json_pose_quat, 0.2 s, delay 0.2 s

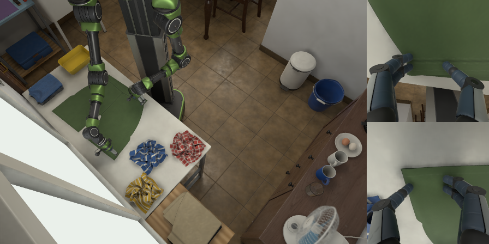R 668 -92 266, 0 0 -100, -39 -92 0, 60, tips 0 -39 146, 12 38 147, -12 38 147. L 261 -14 268, 0 1 -100, -44 -90 -1, 59, tips 0 39 146, 12 -38 147, -12 -38 147. Base. Camera 1081 519 1827, -41 -10 -91, -18 98 -3
{"right": {"position": [0.668, -0.092, 0.266], "rotation": [0.000, 0.980, -0.199, 0.001], "gripper": 0.060, "thumb": [0.000, -0.039, 0.146], "index": [0.012, 0.038, 0.147], "middle": [-0.012, 0.038, 0.147]}, "left": {"position": [0.261, -0.014, 0.268], "rotation": [0.003, -0.975, 0.224, -0.001], "gripper": 0.059, "thumb": [0.000, 0.039, 0.146], "index": [0.012, -0.038, 0.147], "middle": [-0.012, -0.038, 0.147]}, "base": [0.000, 0.000, 0.000]}

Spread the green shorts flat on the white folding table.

{"right": {"position": [0.667, -0.093, 0.261]}, "left": {"position": [0.261, -0.014, 0.264], "gripper": 0.060, "index": [0.012, -0.039, 0.147]}}
